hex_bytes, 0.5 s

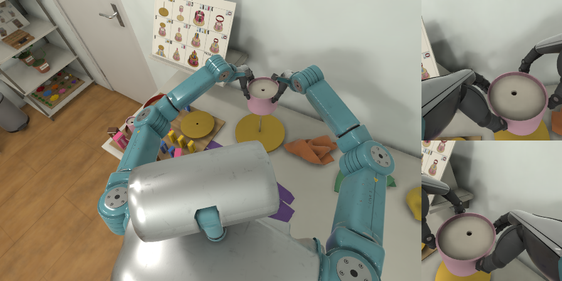R 173 693 675, -41 90 14, 36 2 93, 75, tips 12 2 124, 19 94 125, 4 89 125. L 77 693 706, 40 91 -12, -22 -3 -97, 75, tips 11 -2 124, 20 -94 125, 4 -90 125. Base. Camera 990, -10 83 56, 99 12 0

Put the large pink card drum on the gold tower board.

76F8009208008008005E67FE8068048058048037FF80F7FD7837FB9248008008006357FF83C7F68017DD7F58007EF800800800800
